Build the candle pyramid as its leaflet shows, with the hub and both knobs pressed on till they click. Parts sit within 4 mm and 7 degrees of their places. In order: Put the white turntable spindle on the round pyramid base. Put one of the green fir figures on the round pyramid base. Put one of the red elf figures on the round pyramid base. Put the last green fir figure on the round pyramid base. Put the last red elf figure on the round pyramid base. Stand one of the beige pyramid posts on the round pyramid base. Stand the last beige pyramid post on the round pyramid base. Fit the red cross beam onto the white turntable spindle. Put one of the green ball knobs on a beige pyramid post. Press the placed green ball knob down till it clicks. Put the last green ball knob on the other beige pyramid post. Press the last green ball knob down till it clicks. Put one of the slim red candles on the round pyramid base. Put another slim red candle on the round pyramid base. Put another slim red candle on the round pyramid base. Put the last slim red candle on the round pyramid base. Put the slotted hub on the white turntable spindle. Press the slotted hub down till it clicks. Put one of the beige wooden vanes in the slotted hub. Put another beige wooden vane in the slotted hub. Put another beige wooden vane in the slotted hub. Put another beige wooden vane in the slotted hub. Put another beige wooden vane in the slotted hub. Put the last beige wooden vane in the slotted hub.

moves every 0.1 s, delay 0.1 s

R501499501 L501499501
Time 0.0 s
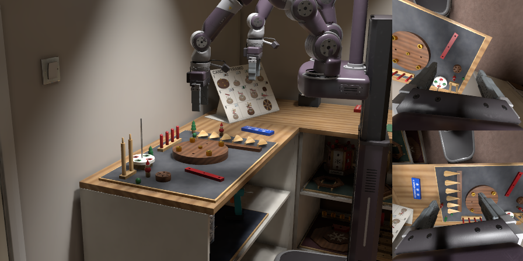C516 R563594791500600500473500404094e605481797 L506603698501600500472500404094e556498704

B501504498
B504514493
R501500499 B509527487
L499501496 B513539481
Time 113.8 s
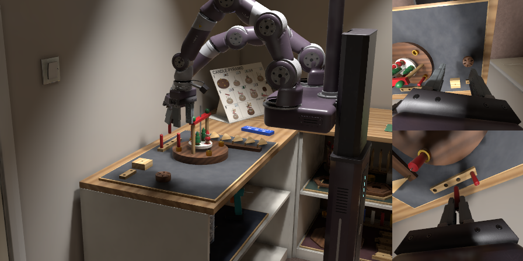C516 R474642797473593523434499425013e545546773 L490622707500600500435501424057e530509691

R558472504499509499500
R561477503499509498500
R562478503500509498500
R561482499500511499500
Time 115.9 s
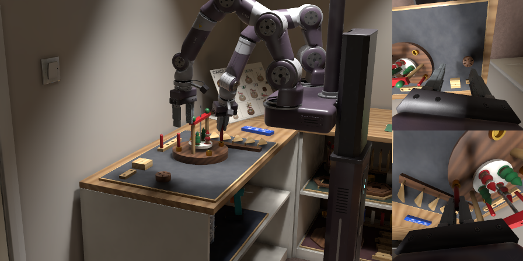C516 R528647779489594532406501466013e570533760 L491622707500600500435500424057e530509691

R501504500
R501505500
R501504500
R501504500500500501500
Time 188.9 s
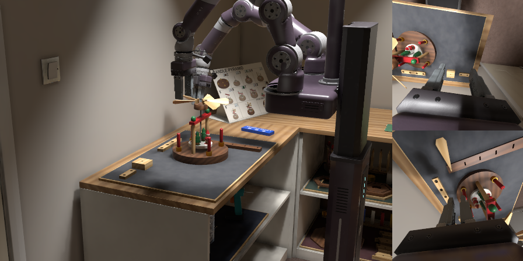C516 R502631811487596477586499448016e552527799 L491596707500600500451500413057e538490688

R501549506502494500500
R501542503502497501503
R500531500
R500520499501500501500
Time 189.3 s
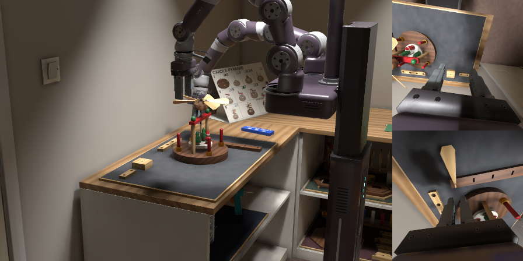C516 R502652815490597477591499458019e549547803 L491596707500600500451500413057e538490688

R500509498
hold
R500499499
hold
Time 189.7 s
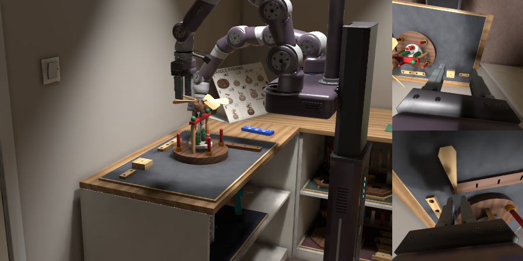C516 R502658815490597477591500458019e549552803 L491596707500600500451500413057e538490688

hold
hold
R500507499
R500515499501501500500
R500516499
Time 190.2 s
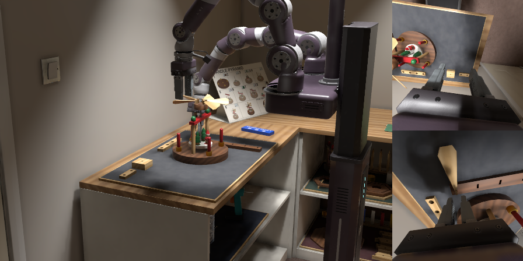C516 R502661814490597478591500458019e549553803 L491596707500600500451500413057e538490688

R500512500
R501506500
R501501500
hold
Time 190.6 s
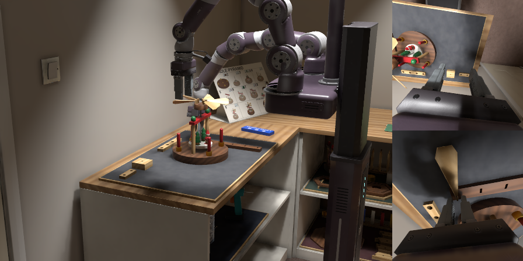C516 R502665815490597478590500457019e548558802 L491596707500600500451500413057e538490688

R501499499500500500481
hold
hold
hold
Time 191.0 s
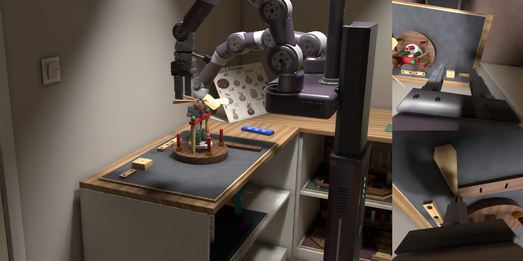C516 R502665814490597478590500457003e548558802 L491596707500600500451501413057e538490688

hold
hold
R501491500
R501481500501501500500
R503466501501506500500
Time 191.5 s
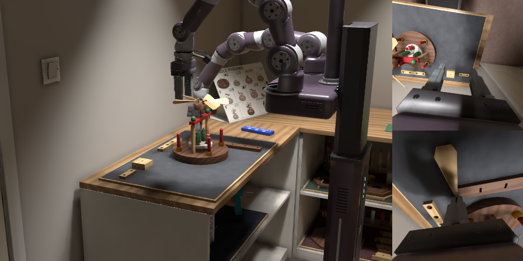C516 R502664814489597478590500457003e548557802 L491596707500600500451500413057e538490688

R507456501500513500500
R511457502500522499500
R514464503500529499500
R515468504500533499500
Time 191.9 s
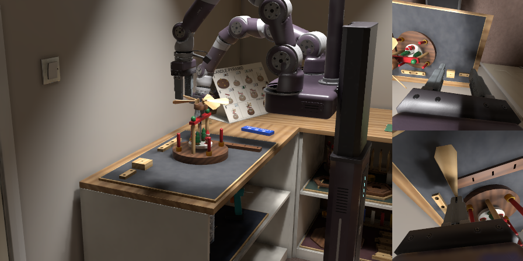C516 R504648815485597482580501440003e551539802 L491596707500600500451500413057e538490688

R516469505500534499500
R516469505500534499500
R516469505499534499500
R517468505499534499500
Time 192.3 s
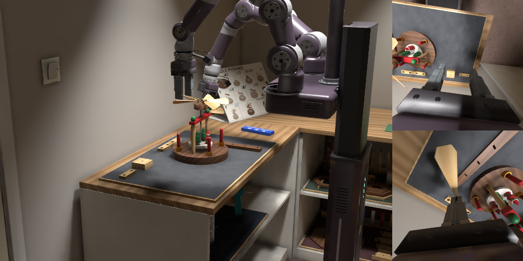C516 R510635818479597491542501409003e557522800 L491596707500600500451500413057e538490688

R517468505500534499500
R516469504500535498500
R516470503500535498500
R514471499500534499500
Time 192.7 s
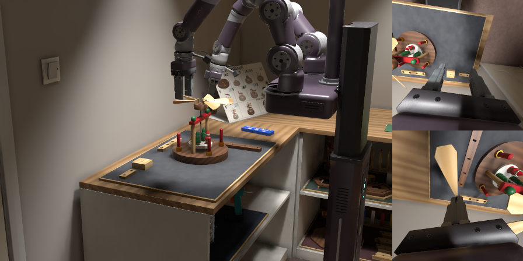C516 R517622820478598502492500400003e564509796 L491596707500600500451500413057e538490688

R510472495500534499500
R507474489499534499500
R503476483499534499500
R499478477499534499500
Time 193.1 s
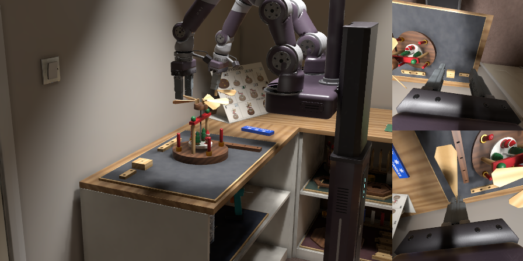C516 R522610818483598512445500417003e569499789 L491596707500600500451500413057e538490689

R496480472499534499500
R492482466499534499500
R488484460499535500500
R485486455499534500500
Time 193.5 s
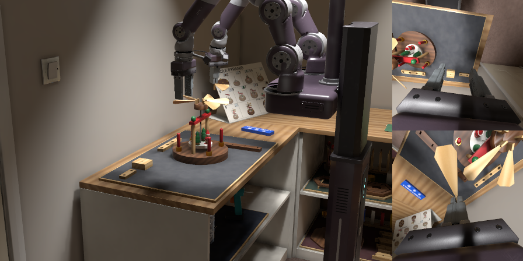C516 R520601806491598517411500454003e569494779 L491596707500600500451500413057e538490689

R482488450499534500500
R481489448499534500500
R481491448499534500500
R482503452498531500500
